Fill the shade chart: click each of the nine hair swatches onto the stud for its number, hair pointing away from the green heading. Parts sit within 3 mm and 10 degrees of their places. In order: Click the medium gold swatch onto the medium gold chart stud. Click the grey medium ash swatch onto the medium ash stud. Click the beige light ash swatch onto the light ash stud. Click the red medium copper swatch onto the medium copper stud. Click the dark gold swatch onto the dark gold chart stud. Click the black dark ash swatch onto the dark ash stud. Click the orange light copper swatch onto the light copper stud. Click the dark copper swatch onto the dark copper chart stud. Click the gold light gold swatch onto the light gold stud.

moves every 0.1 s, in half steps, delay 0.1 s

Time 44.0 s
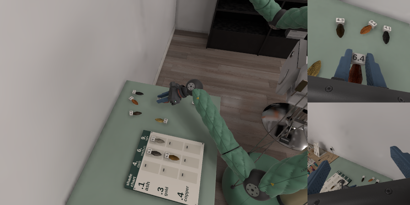C552 R553587514418510444445513582110e698659539 L508713418418556512515500599025e610709298

L537500398500504500500e531504406
L537500398500504500500e535500408
L537498400500504500500
L537498400
L537498398500504500500
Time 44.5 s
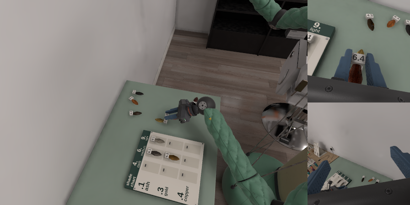C552 R553587514418509444445513582110e698659539 L519713388419556516519500598025e619708269

L537498398500504500500
L535498400500504500500e537472402
L535498400500504500500e539468404
L537498400500504500500
L537502400500504500500
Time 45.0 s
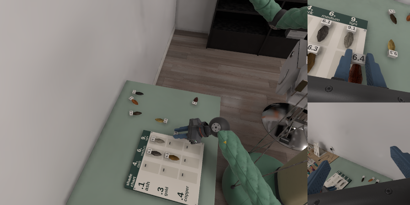C552 R553587514418509444445513582110e697659539 L528713364419556519523500597025e630699239

L537506402
L529514418500502500500
L522526436500502500500e532466446
L514532462e526486474
L508530484e514500496
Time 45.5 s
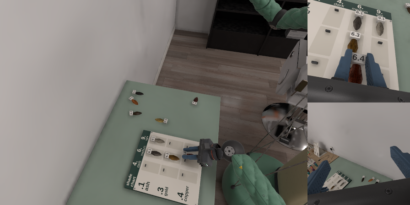C552 R553587514418510444445513583110e697659539 L536719342420556521526500597025e640687219

L502518494e504504504
Le498504504
hold
hold
L502502496
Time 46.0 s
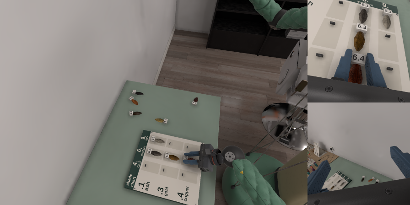C552 R553587514418510444445513582110e697659539 L536721341420556521525500597025e641687219

L502506498
L500510498
L500514498
L502518498
L502520498
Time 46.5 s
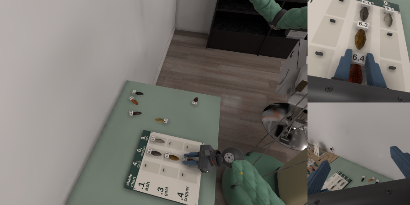C552 R553587514418510444445513582110e697659539 L536724341419555521525500597025e642688220

L502520498
hold
L502506498
L502494498
L502490498
